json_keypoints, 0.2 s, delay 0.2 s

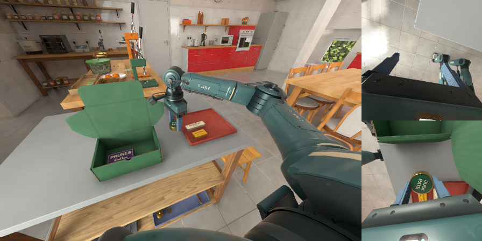R 503 -202 114, 0 0 -100, 99 11 0, 54. L 353 484 187, 0 0 -100, 0 -100 0, 110. Base. Head -26 36. Camera 108 -38 447, 73 -35 -59, -43 -90 0
{"right": {"points": [503.1, -202.0, 233.7, 466.1, -206.6, 113.8, 539.9, -198.4, 113.7]}, "left": {"points": [352.9, 484.0, 307.3, 353.0, 419.1, 187.3, 353.0, 549.1, 187.4]}, "base": [0.0, 0.0, 0.000], "head": [-0.450, 0.631]}

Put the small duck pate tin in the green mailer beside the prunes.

{"right": {"points": [499.8, -117.1, 235.7, 465.3, -118.4, 115.8, 533.6, -117.6, 115.6]}, "left": {"points": [353.0, 484.1, 307.1, 353.0, 419.1, 187.1, 353.0, 549.1, 187.1]}, "base": [-0.1, -0.2, 0.000], "head": [-0.448, 0.631]}
